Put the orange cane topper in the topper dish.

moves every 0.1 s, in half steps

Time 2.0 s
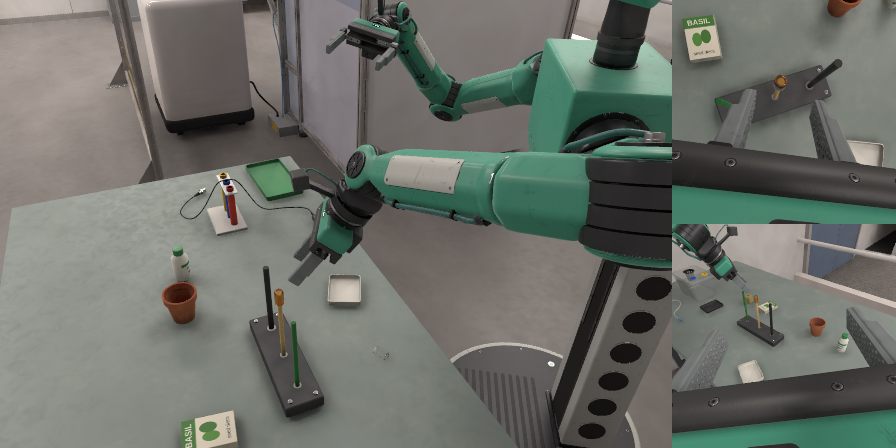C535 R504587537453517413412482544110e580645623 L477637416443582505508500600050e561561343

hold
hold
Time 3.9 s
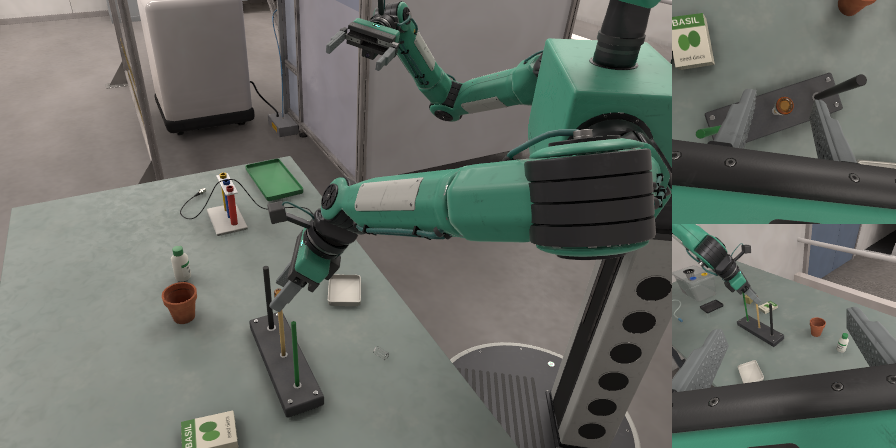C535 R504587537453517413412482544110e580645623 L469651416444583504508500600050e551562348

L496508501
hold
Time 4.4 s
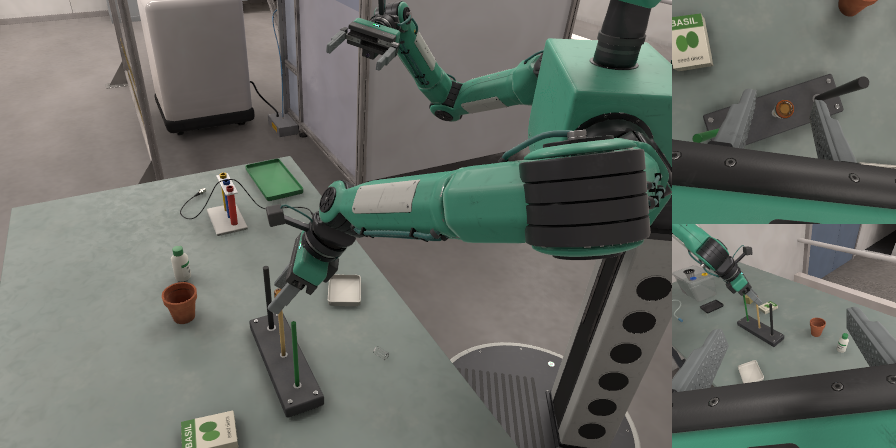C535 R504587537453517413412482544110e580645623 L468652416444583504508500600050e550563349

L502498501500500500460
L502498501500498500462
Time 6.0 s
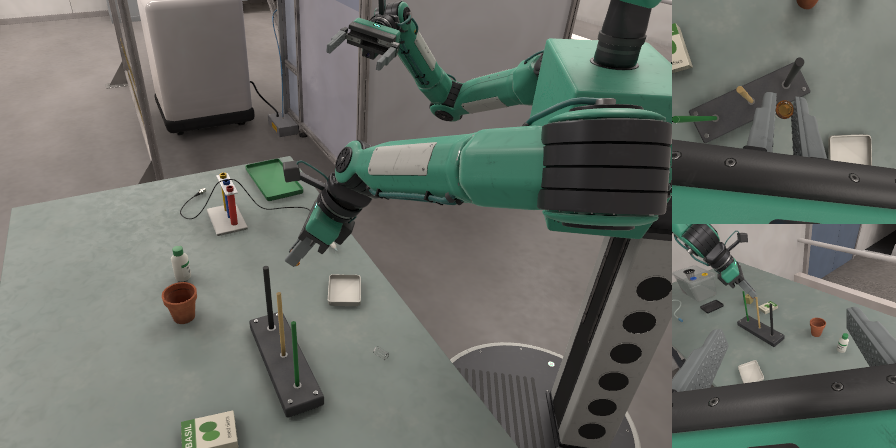C535 R504587537453517413412482544110e580645623 L475639427445583511520500598015e552556351

L554526592499530497500
L553536589501530498500
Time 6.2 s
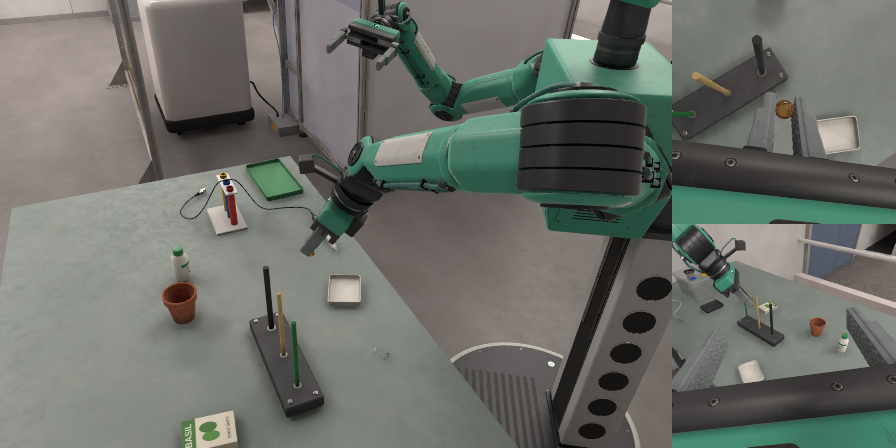C535 R504587537453517413412482544110e580645623 L482642439448583518534501594015e548554355

L553544585503530499500
L550552579503530499500
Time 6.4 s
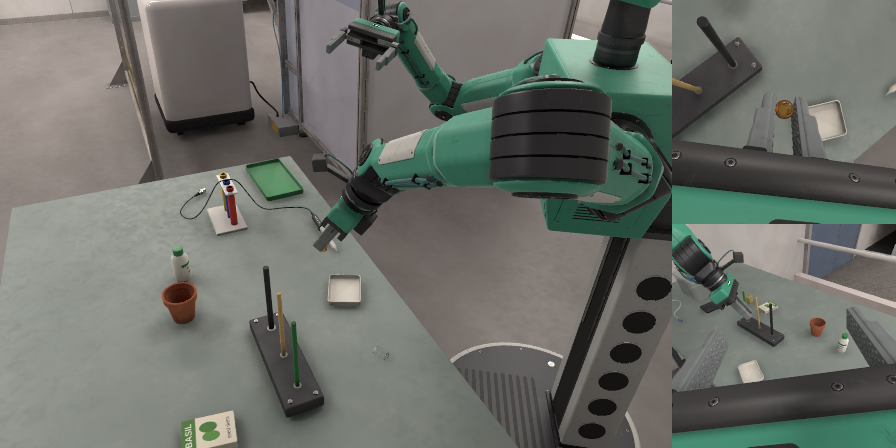C535 R504587537453517413412482544110e580645623 L487646446450584522541501591015e542554360

L548562574500528500500
L542574566500528500500
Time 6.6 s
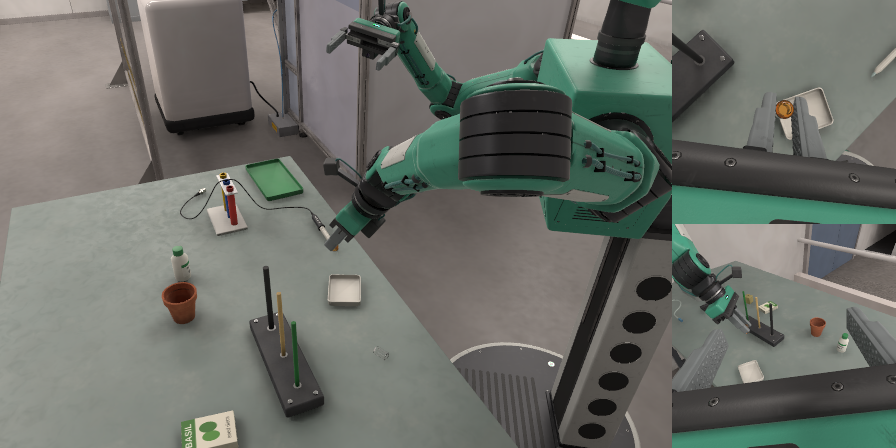C535 R504587537453517413412482544110e580645623 L493654457454584528553501585015e536557365

L536582555501530498500
L528586540501528498500
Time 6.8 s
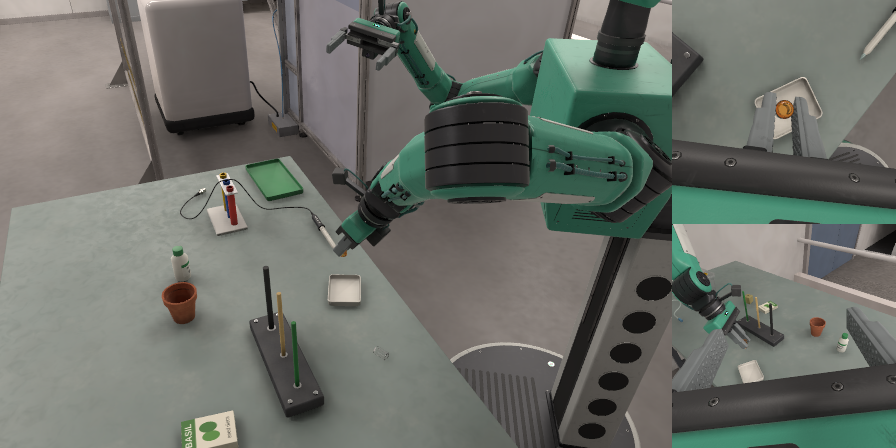C535 R504587537453517413412482544110e580645623 L496661462456584532560501580015e529563370

L520582526500524500500
L512564515502518501500
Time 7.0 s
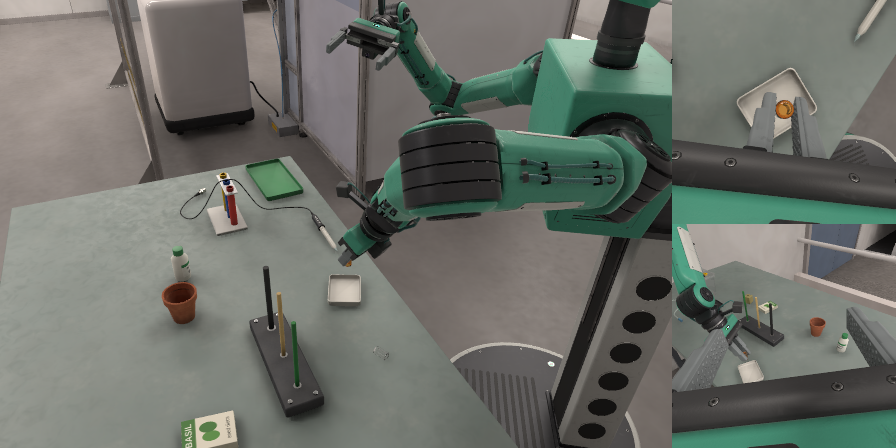C535 R504587537453517413412482544110e580645623 L499672466461585537569501572015e524570372

L507542505502512501500e484528509
L504520499500506500500e492508512
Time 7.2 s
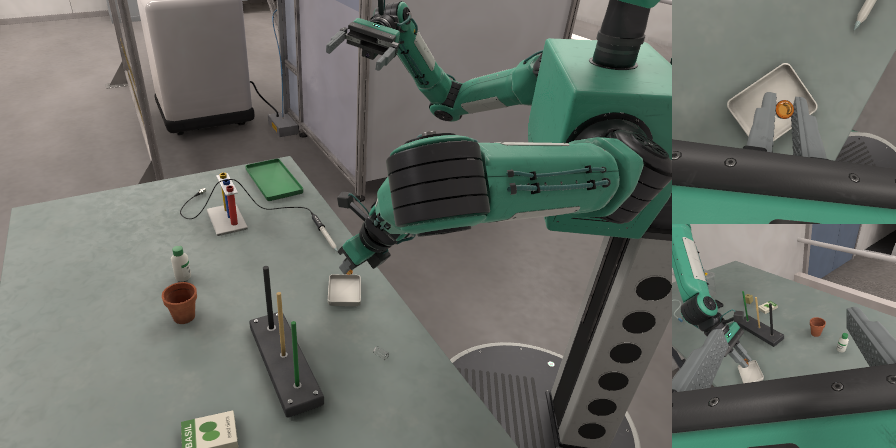C535 R504587537453517413412482544110e580645623 L500677467463584539573500569015e523574373

Le496502505
hold
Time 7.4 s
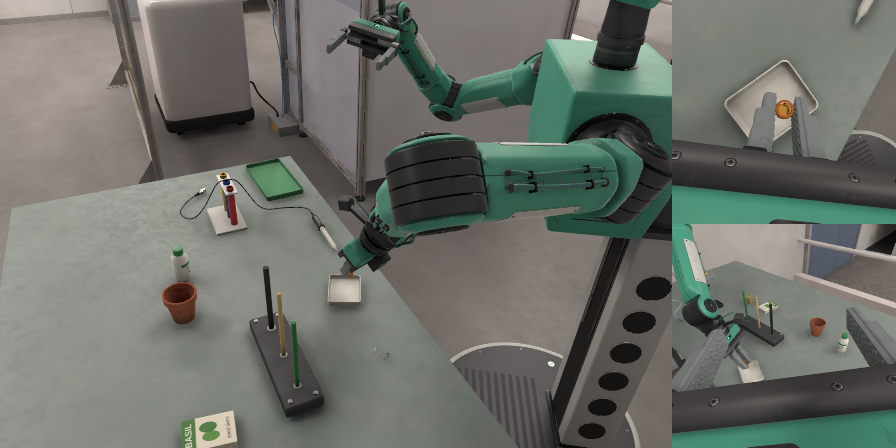C535 R504587537453517413412482544110e580645623 L500678467463584539573500568015e522574373

hold
L501500498
hold
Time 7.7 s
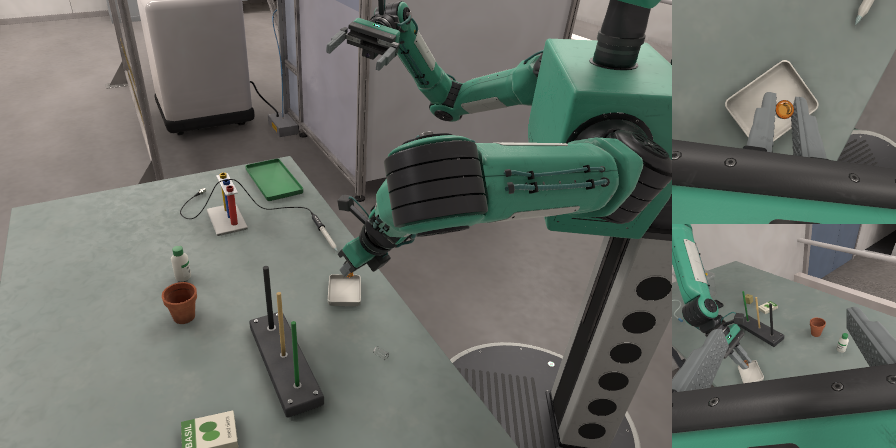C535 R504587537453517413412482544110e580645623 L500678467463584539573500568015e522574373

hold
L501500498
hold
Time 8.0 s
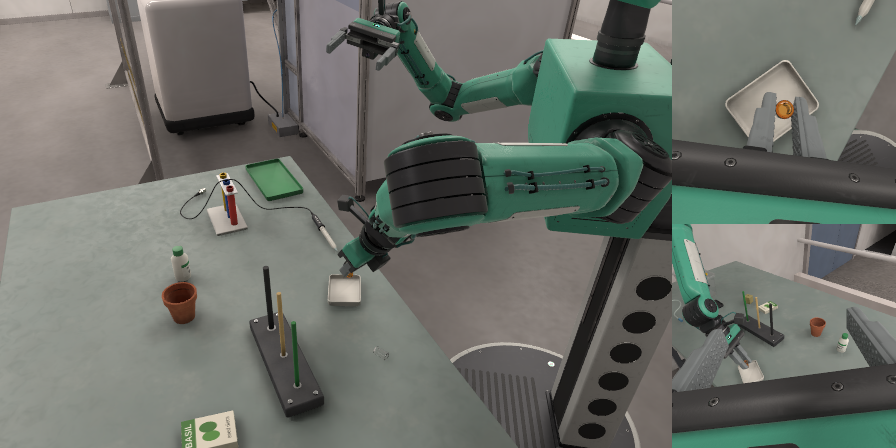C535 R504587537453517413412482544110e580645623 L500678467463584539573500568015e522574373

hold
hold
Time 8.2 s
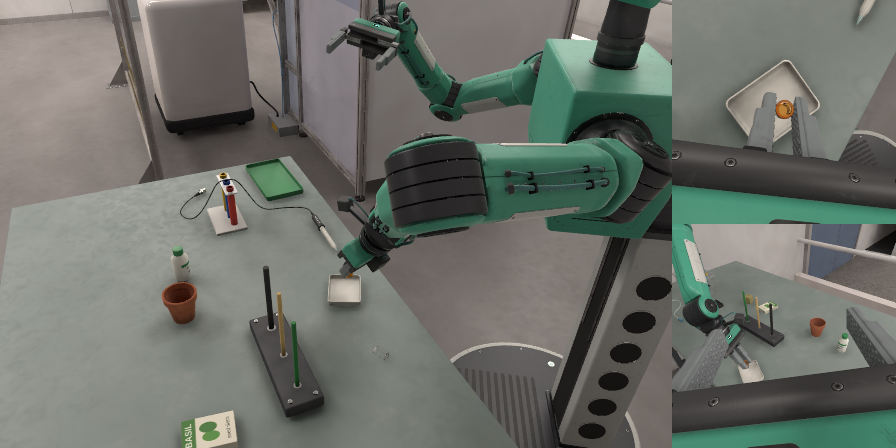C535 R504587537453517413412482544110e580645623 L500679467463584539573500568015e522574373

L498506499e493494513
L494516498e488492521
